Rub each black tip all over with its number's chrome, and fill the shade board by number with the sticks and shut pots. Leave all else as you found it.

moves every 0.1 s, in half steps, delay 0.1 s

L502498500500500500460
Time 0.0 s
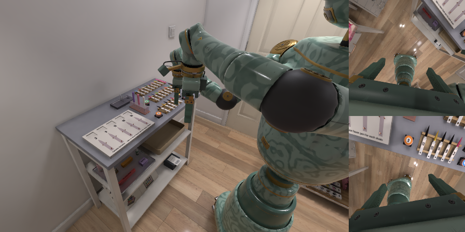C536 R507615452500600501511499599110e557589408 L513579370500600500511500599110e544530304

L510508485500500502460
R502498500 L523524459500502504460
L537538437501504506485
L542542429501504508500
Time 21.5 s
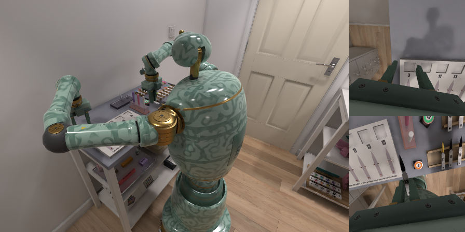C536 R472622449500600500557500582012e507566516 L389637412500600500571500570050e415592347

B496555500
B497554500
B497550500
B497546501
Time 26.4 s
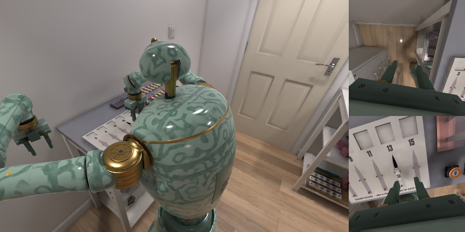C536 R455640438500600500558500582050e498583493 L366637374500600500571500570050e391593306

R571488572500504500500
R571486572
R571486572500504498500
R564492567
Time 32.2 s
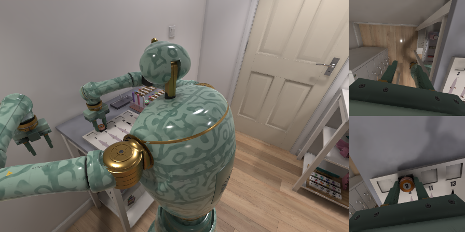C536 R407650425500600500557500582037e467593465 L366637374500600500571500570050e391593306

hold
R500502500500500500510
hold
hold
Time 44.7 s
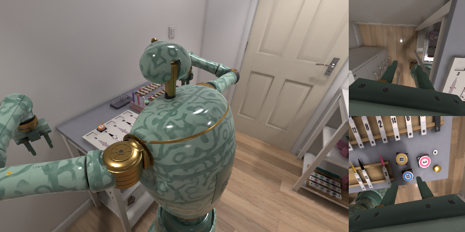C536 R522638518500600500553500585050e585597486 L366637374500600500571500570050e391593306

R508556499500500500500
R504548500
R502540498
R502532498
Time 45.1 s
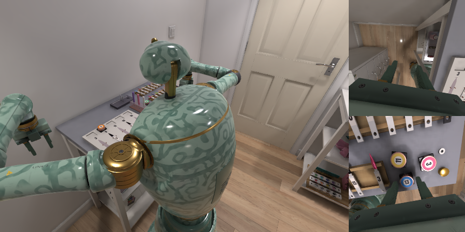C536 R523649518500600500553500585047e587598484 L366637374500600500571500570050e391593306

R502520500
hold
hold
R500498500500500500475
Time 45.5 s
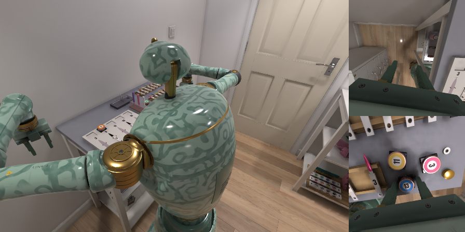C536 R523653518500600500553500585047e588598484 L366637374500600500571500570050e391593306

hold
hold
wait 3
R500472498
R500444498
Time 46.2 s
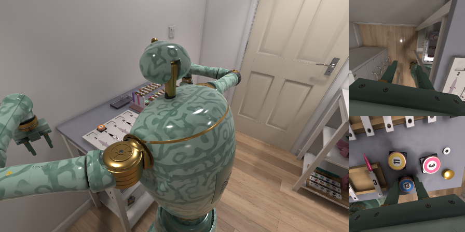C536 R523653518500600500553500585037e587598484 L366637374500600500571500570050e391593306

R502428498e496500504
R502420500
R500410500
R498408496
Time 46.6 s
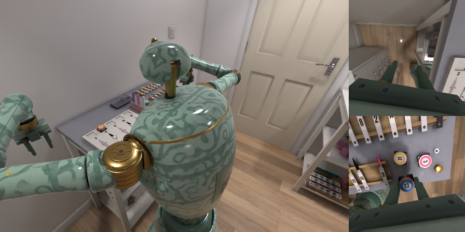C536 R523639518500600500553500585037e587598485 L366637374500600500571500570050e391593306

R482418486
R461430472
R439460457
R421488445
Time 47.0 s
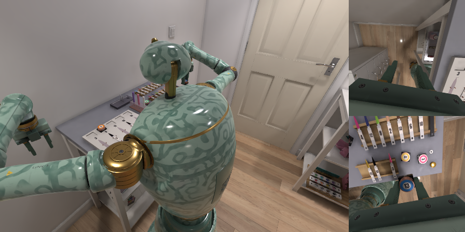C536 R519621515500600501553500585037e581594489 L366637374500600500571500570050e391593306

R414500437498502500500
R414500437
R414500437e425488533
R414502437e423486529
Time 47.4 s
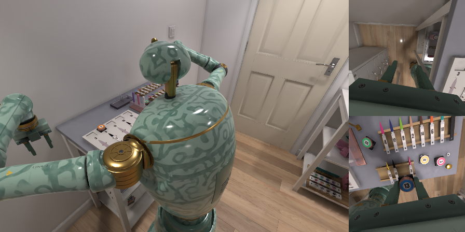C536 R501619503500600500554500584037e568593497 L366637374500600500571500570050e391593306

R417500439500502500500
R415500439
R412500438
R414500437
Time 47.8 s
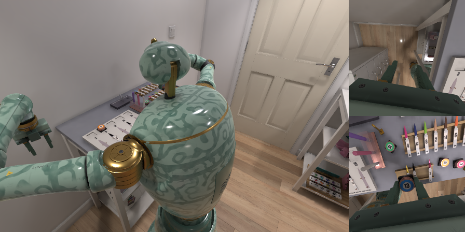C536 R483620489501600500555499584037e549590503 L366637374500600500571500570050e391593306

R415500439500502502500
R415502441
R415500439e400496487
R415500439
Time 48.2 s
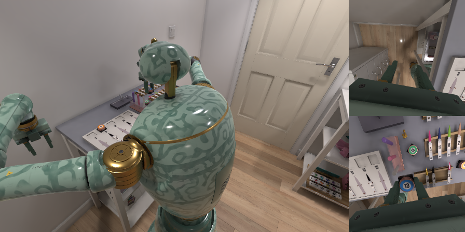C536 R464620476501600501555499583037e527586503 L366637374500600500571500570050e391593306

R412502438498502502500
R412502438
R413500442e405498459
R415500441500502502500e410500454
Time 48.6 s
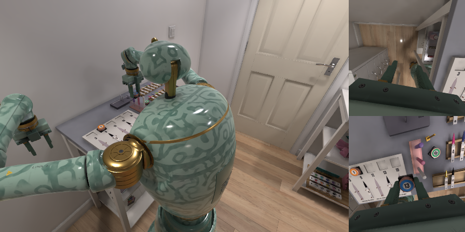C536 R445621463501600500556500583037e506584497 L366637374500600500571500570050e391592306

R417508443e416506449
R426520448
R452542465
R478564486
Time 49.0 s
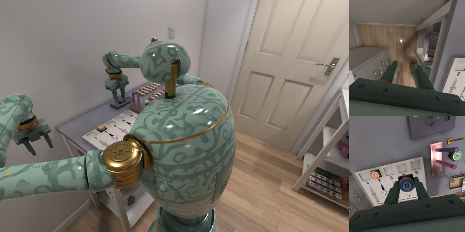C536 R427623450501600500557500582037e487585487 L366637374500600500571500570050e391592306

R494572499
R500572502e500560504
R500568502e502558502
R500560500e502548500
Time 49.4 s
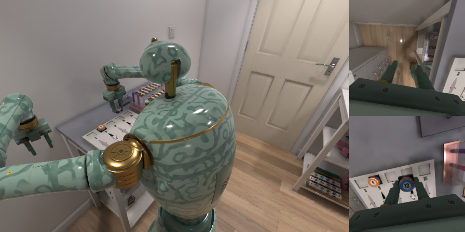C536 R425637449500600500557500582037e485597486 L366637374500600500571500570050e391592306

R502534500e502526500
Re500510500
hold
hold
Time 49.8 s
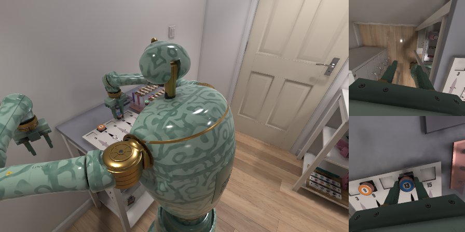C536 R424646449500600500557500582037e485603486 L366637374500600500571500570050e391593306

R500506502
R502512502
R502512502
R502510500
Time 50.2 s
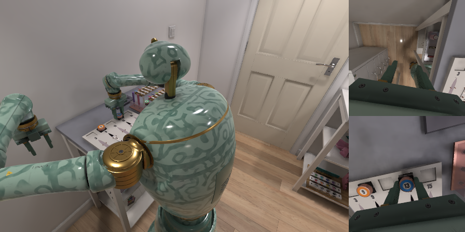C536 R425648449500600500557500582037e486604486 L366637374500600500571500570050e391593306

R502510500
R500510500
hold
R502500498
